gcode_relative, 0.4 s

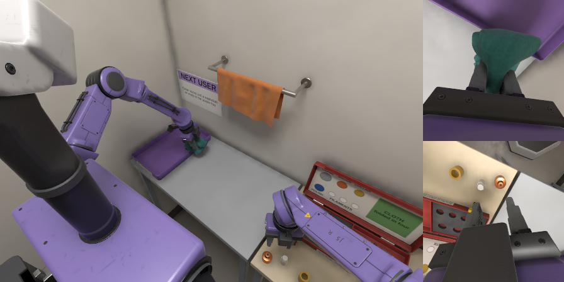R 352 -236 952, 0 0 -100, -47 88 0, 46. L 592 296 891, 25 -6 -97, 94 27 22, 25. Base. Camera 34 -278 1638, 56 48 -68, 60 -80 -7

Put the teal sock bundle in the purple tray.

T2 G91 G1 X36.2 Y81.5 Z-22.6 A-3.2 B-5.0 C10.2 S24.4
